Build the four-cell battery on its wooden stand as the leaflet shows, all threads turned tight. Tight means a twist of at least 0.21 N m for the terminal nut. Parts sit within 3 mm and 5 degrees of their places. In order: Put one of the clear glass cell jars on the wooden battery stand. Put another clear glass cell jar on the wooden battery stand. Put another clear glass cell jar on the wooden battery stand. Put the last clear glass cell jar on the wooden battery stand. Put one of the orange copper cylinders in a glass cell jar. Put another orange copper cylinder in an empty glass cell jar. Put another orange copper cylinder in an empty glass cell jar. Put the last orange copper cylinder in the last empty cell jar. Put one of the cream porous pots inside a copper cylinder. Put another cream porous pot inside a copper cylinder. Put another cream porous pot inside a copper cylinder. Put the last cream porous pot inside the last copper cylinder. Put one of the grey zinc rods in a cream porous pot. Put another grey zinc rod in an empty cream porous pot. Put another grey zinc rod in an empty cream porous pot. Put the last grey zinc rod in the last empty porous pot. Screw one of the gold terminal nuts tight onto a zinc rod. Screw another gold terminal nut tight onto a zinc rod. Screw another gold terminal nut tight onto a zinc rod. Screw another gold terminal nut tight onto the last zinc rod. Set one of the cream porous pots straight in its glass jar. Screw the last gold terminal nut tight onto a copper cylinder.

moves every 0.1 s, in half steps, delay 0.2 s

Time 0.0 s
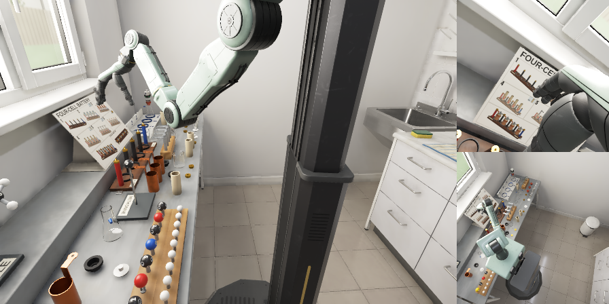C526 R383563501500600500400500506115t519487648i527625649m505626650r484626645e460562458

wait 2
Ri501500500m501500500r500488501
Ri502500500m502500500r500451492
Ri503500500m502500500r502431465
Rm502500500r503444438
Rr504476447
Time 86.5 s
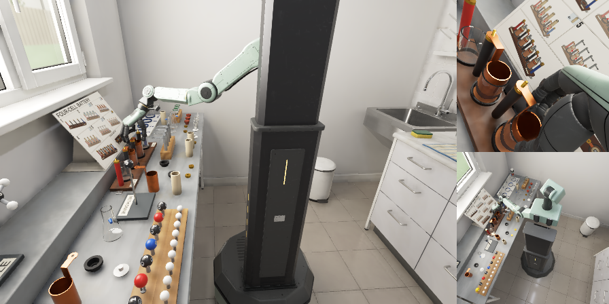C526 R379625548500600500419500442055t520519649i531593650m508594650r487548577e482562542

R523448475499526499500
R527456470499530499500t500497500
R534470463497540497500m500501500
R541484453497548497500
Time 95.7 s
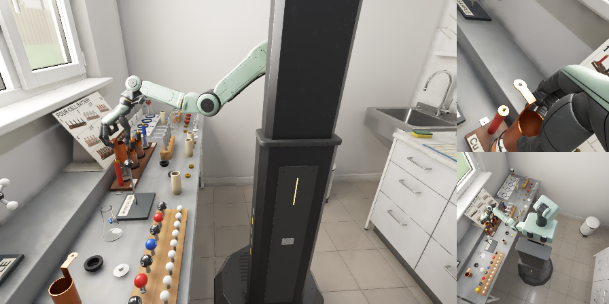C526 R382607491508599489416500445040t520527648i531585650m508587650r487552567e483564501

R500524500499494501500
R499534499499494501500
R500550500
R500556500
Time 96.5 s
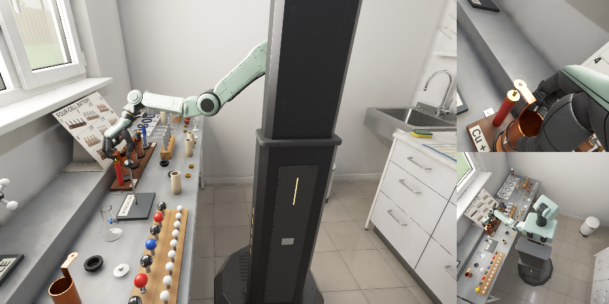C526 R382624491507599488419499441040t520527648i531585650m508587650r487552567e483564501

R501520501
R501514501
R500506500
hold
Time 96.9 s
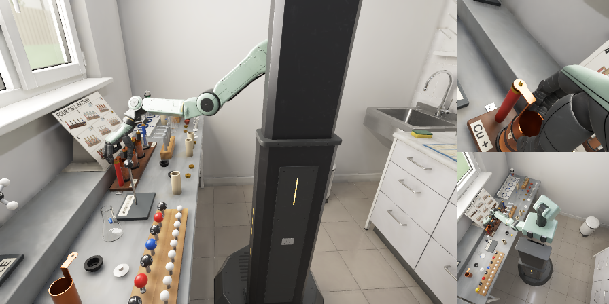C526 R382629491507599488419499441040t520527648i531585650m508587650r487552567e483563501

hold
R501502499t501511498i499494499m500495498
Rt499500500i500499500m500499500
Rt500499500i500501500m500501500
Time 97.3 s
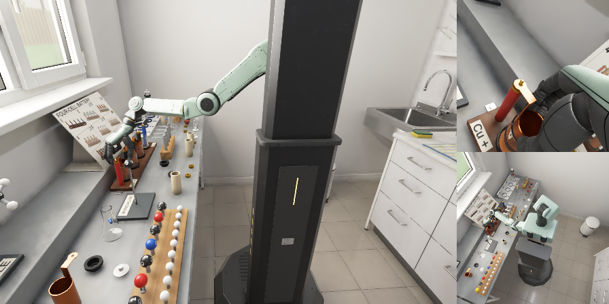C526 R382629491507599489419499441041t520526648i531585650m508587650r487552567e483563501

hold
Rt500500499i500501500m500501500
Rt500499500i500501500m500501500
Rt500495500i500505500m500505500r500500501
Rt500495500i499506500m500505500r500498505
Ri499504500m500503500r500499506
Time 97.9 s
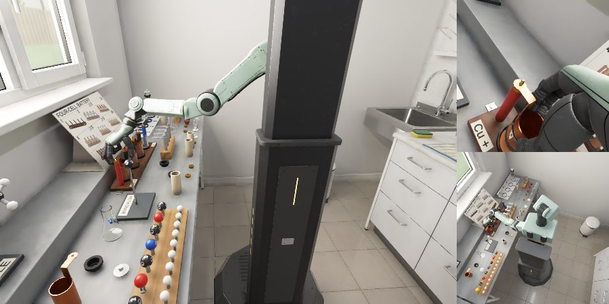C526 R382629491507599489419499441048t520523648i532589650m508591650r487552567e483563501

R500494500m500499500r500499506
R501482499m500499500r500499506
R506460494r500498505
R509438489500502500500r500499504
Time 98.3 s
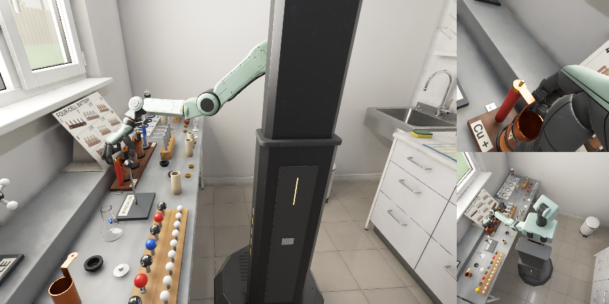C526 R382627491507599489419499441054t520519648i531593650m508593650r487550575e484564501

R514426480501504501500t500497500i500504500m500504500
R521428468503504503500t500495500i500505500m500505500
R527432459504504501500
R534438449507506501500
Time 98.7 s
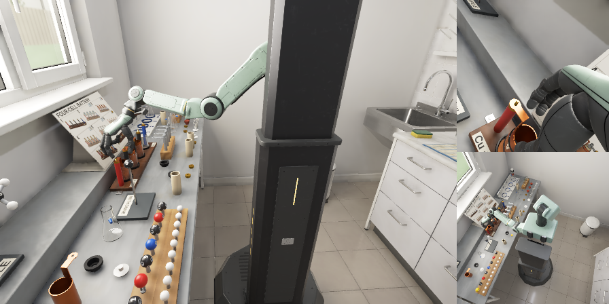C526 R385613487504599490418498443060t520517648i531596650m508596650r487549579e488569498

R538446442510508504500
R541450439510508504500
R541452439510508501500
R535460448507508501500
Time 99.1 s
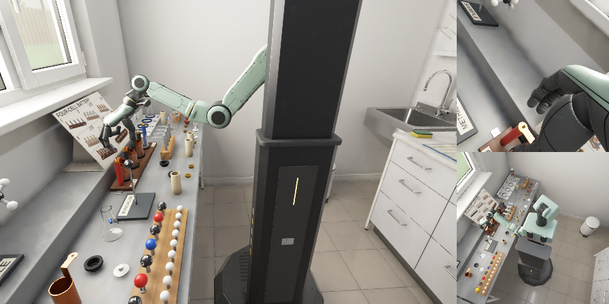C526 R393600475500600496415498448064t520514648i531597650m508598650r487549579e495575490

R524474465
R511486480501502499500
hold
hold
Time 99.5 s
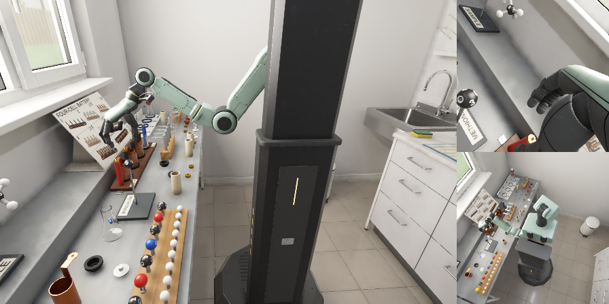C526 R399593467499600500412500452064t520514648i531597650m508598650r487549579e498578485

R500500500
hold
B499500500
B493500499
B485500499
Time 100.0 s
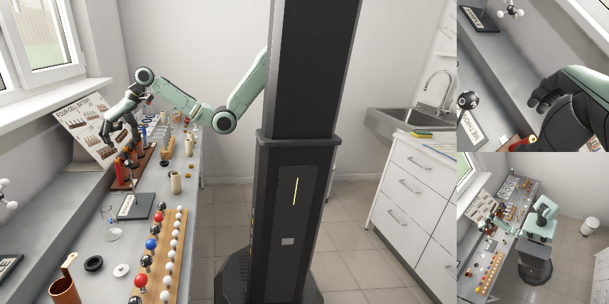C526 R399593467500600500412500452064t520514648i531597650m508598650r487549579e498577485

B476500499
B468500499
B461500499
B455500498
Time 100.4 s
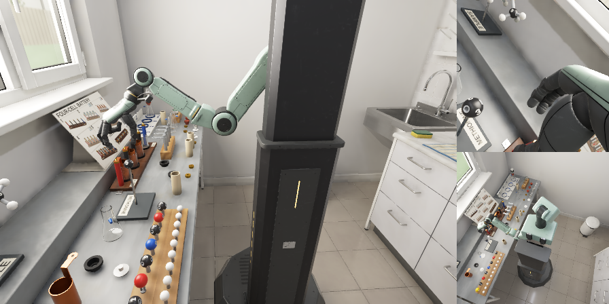C526 R399593459500600500412500452064t520514648i531597650m508598650r487549579e499577476

B450500498
B446500498
B442500499
B439500499
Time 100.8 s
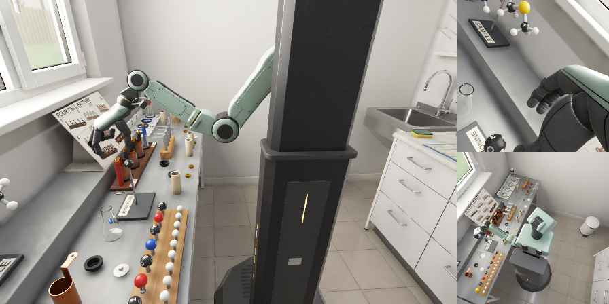C526 R400593439500600500412500452064t520514648i531597650m508598650r487549579e500577454

B439500498
B439500498
B441500499
B443500499
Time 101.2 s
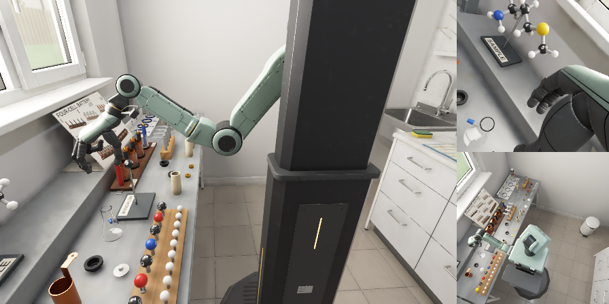C526 R402593413500600500412500452064t520514648i531597650m508598650r487549579e502577427

B447500499
B451500499
B457500499
B464500499
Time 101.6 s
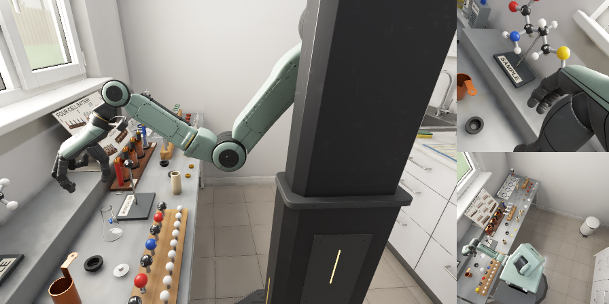C526 R403593388500600500412500453064t520514648i531597650m508598650r487549579e503577404

B472500499
B479500499
B487500500
hold
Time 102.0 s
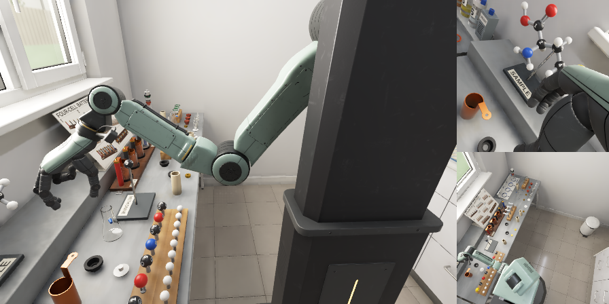C526 R404593374500600500412500453064t520514648i531597650m508598650r487549579e504577391

hold
R500500503 B500500500
R500506494500498500500
R500512483500496500500
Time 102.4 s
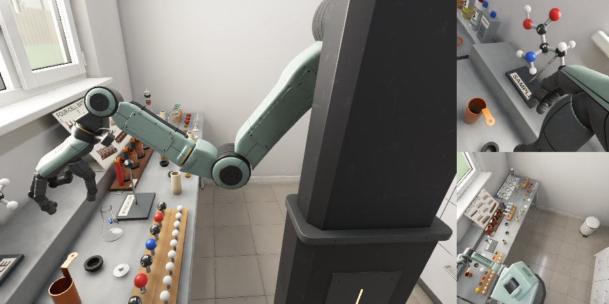C526 R404593372500600500412500453064t520514648i531597650m508598650r487549579e504577389

R500524472500492500500
R500536463500486500500
R499548450500482500500
R499554439500480500500
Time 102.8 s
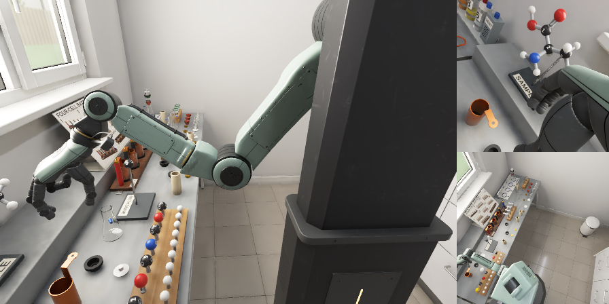C526 R404598368500600500414500449064t520514648i531597650m508598650r487549579e505578388

R499558434500478500500
R500558435499478501500
R499550445499482501500
R499540456499486501500
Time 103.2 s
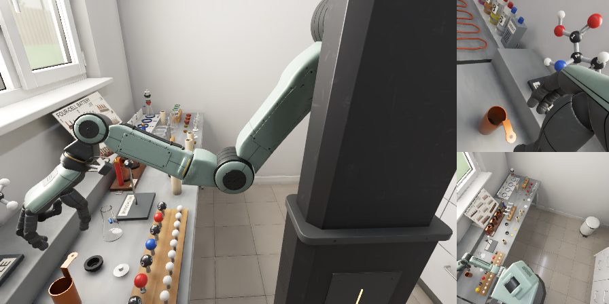C526 R404610354501600501423501436064t520514648i531597650m508598650r487549579e505578383

R499526470499490501500
R501516482499494501500
R501506493
hold
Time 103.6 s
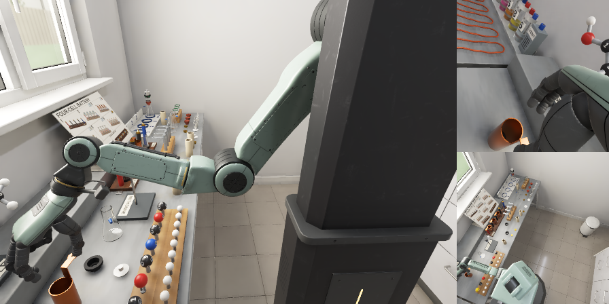C526 R403618346500600500430500428064t520514648i531597650m508598650r487549579e504578381

R501500501500500500500
hold
hold
hold
hold
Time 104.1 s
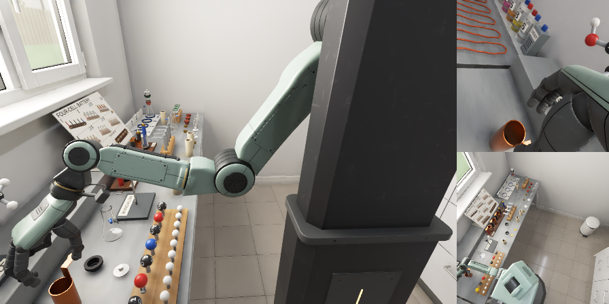C526 R404618345500600500431500428064t520514648i531597650m508598650r487549579e505578381

R499500499
hold
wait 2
R501508499500498500500
R503518497
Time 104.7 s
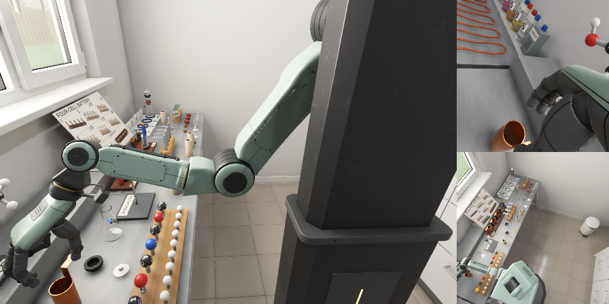C526 R403619345500600500431500428064t520514648i531597650m508598650r487549579e504578381

R500536497500498500500
R500550497
R501552499
R501546501t500503500i500498500m500498500
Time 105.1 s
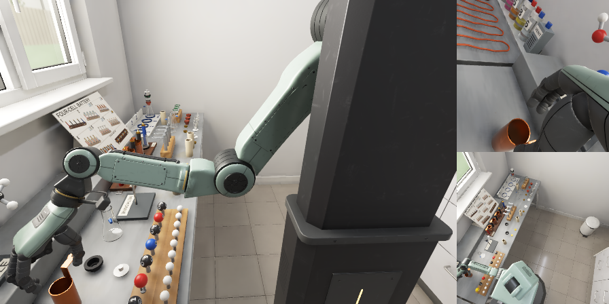C526 R403626344500600500432500427064t520514648i531597650m508598650r487549579e505578381

R500534500t500507500i500495500m500495500
R500522500m500495500
R500510500i500495500m500495500
Rt500503500i500495500m500495500
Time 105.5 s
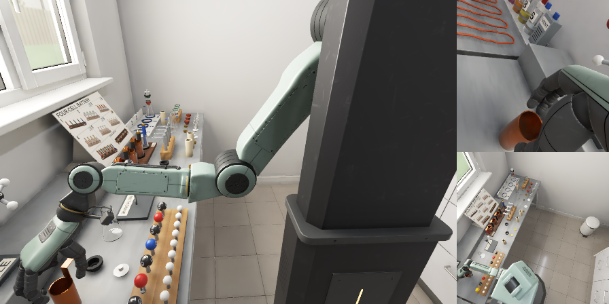C526 R403634344500600500432500427054t520520648i531593650m508593650r487549579e506578381

Rt500503500i500495500m500495500
Rt500503500i500495500m500495500
Rt499503500i500495500m500501500
Rt499503500i500495500
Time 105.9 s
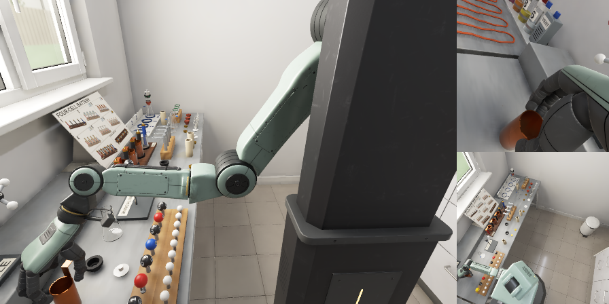C526 R404634344500600500432500427045t520523648i531587650m508588650r487549579e506578381

Rt500502500i500499500m500497499
Rt501511499i499495499m500492499r500500498
Rt502519496i499491497m500489497r500500496
Rt503522495i499489497m500489497
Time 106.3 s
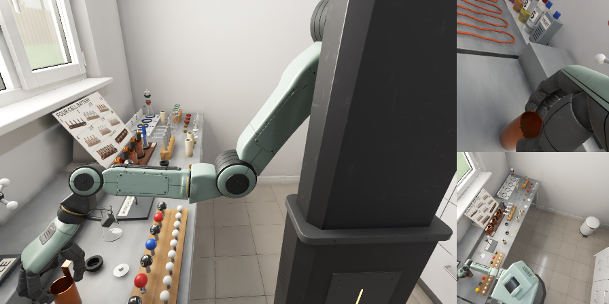C526 R404634344500600500432500427043t519524649i531585650m508587650r487549579e506579381

Rt502523495i499488498m499488497r500500497
R500496500500506500500t502522495r500500497
R501494499500516500500r500500497
R501494499500534500500r500501497
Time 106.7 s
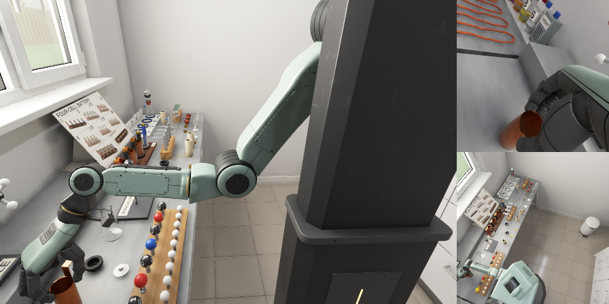C526 R404634344500600500430500428040t520526648i531584650m508586650r487549574e506579381

R501496499500548500500r500501497
R501496499500556500500
R501498499501558501500r500501497
R499498499501558501500
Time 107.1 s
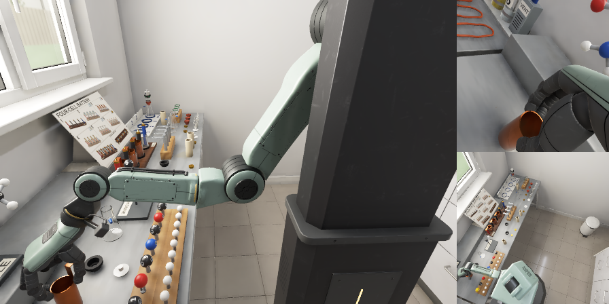C526 R404634344501600500411501455040t520526648i531584650m507586650r487550570e512582379

R499498499501558501500
R500498497501558501500
R501498499500558500500
R500496500500560500500
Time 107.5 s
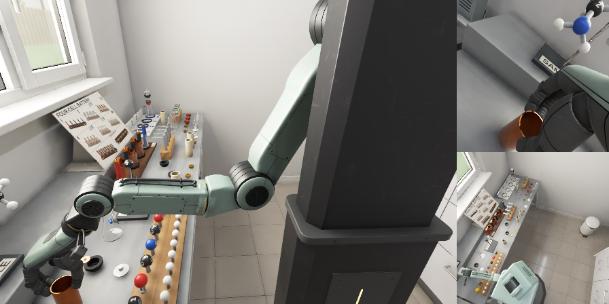C526 R404634344500600500400500498040t520526648i531584650m507586650r487551568e516584374

R499498499503562500500
R500498497503562500500
R500498497501564499500
R499498499501568499500
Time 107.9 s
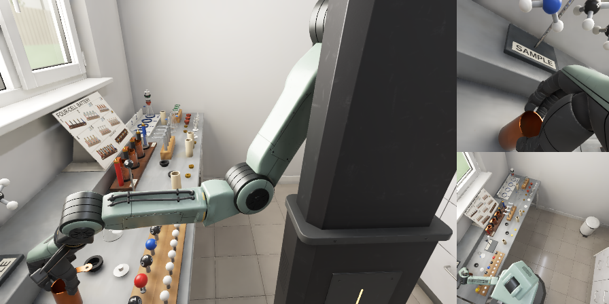C526 R404634344500600500410500544040t520526648i531584650m507586650r487551568e512580368

R500498500501570499500
R500498500500570500500
R500498500500564500500
R499498499501552499500
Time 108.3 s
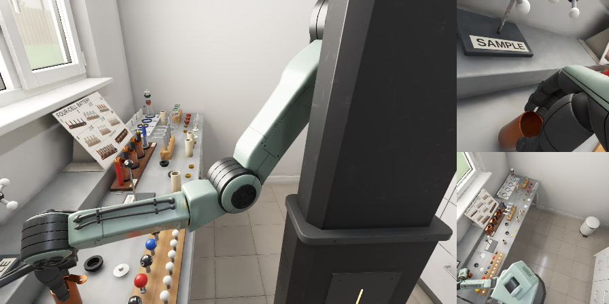C526 R403634344499600499445500583040t520526648i531584650m507586650r487551568e502571359

R500500500501534499500
R500500500500518497500
hold
R501500501500502500500
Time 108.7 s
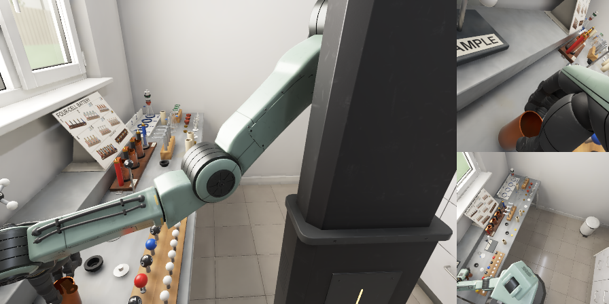C526 R403634344500600500470500595040t520526648i531584650m507586650r487551568e492560353

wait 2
Rt501514497i499493498m500493498
Rt500502500i500499500m500499500
Rt500499500i500501500m500501500
hold
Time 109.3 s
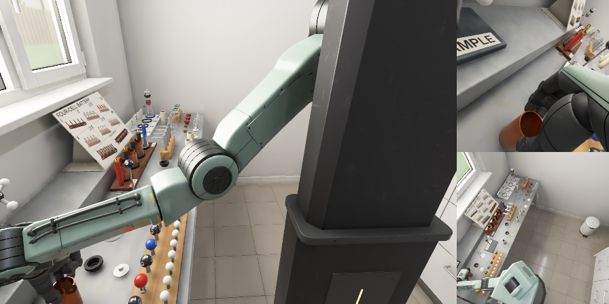C526 R403634344500600500471500596044t520524649i531586650m507588650r487551568e492559353

Rt500499500i500501500m500501500
Ri500501500
Rt500496500i500504500m500504500
R501494499t500495500i500508500m500506500r500499505
R503482500t500497500i500506500m500504500r500498507
R503464500500496500500r500498508
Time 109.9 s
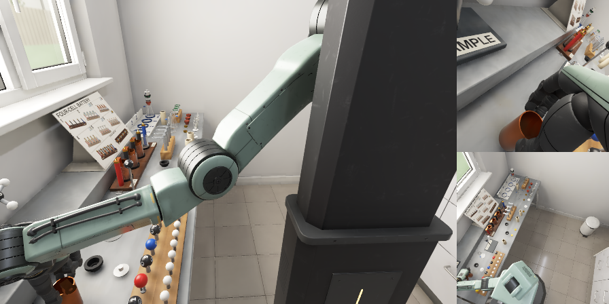C526 R403634344500600500471500596049t520521649i531589650m508591650r487551568e492559353

R506444500500490500500i499500500r500499506
R511440500500482500500t500498500i499502500m501502500r500500504
R516450501500472500500t500495500i500504500m501504500
R520458500500464500500t500496500r500500501
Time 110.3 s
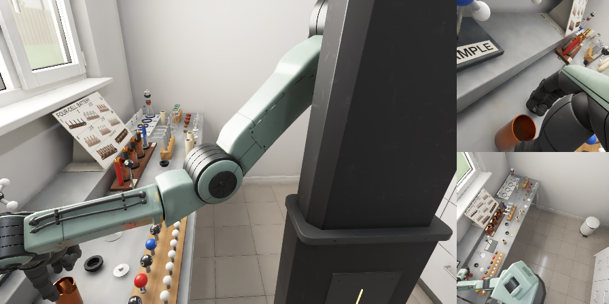C526 R404625344500600500466500594055t520519649i531593650m508593650r487548578e497565356

R523466500500456500500r500500501
R524480501500448500500
R524492501501442499500
R523498500500438500500
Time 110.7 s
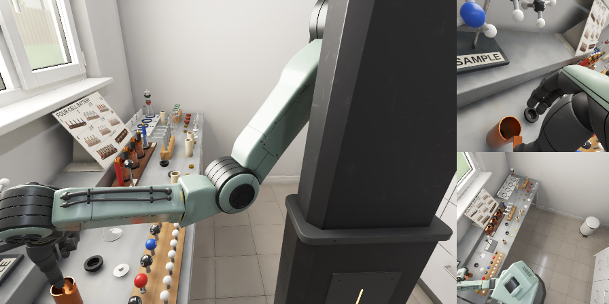C526 R409616344500600499439500580063t520515649i531597650m508597650r487548579e508576361

R517500500500438500500
R514502500500440500500
R511504500500440500500
R508504500500440500500
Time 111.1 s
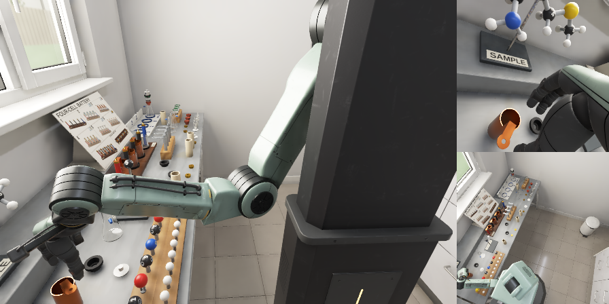C526 R413616344500600500410500543063t520515649i531597650m509597650r487549580e518584369

R504504501497440500500
R501504501497440500500
R499502501500440500500
R496502501500440500500
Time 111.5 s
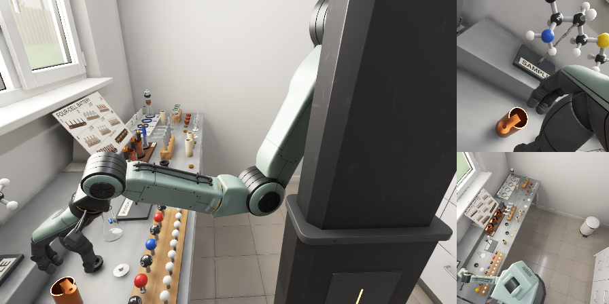C526 R415616344500600500400500498063t520515649i531597650m509597650r487549580e522586375

R493504501499440499500
R487504501499440499500
R484502501500438500500
R482502501500438500500
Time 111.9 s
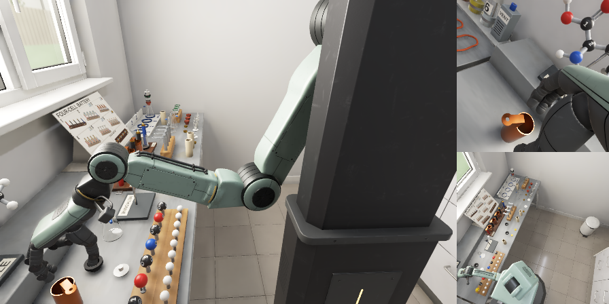C526 R413617344500600501411500454063t520515649i531597650m509597650r487549580e517585379

R479504501499440499500
R476504504499440499500
R475502503499444499500
R476502501500450500500
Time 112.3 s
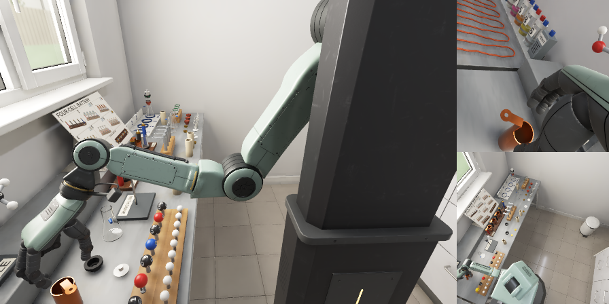C526 R409618344500600501442500418063t520515649i531597650m509597650r487549580e504577382

R480502500500460500500
R487500501500474500500
R493498501500486500500
hold
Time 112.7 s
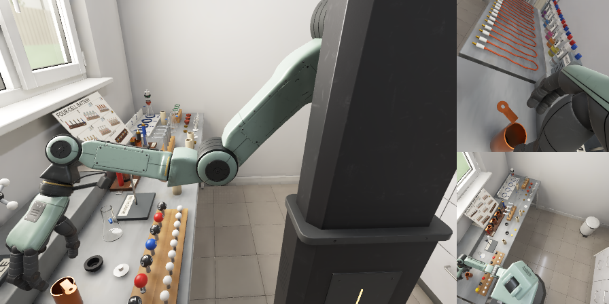C526 R404618344500600500474500403063t520515649i531597650m509597650r487549580e492568382

hold
R501508501499504501500
R503520503
R504536501500504500500
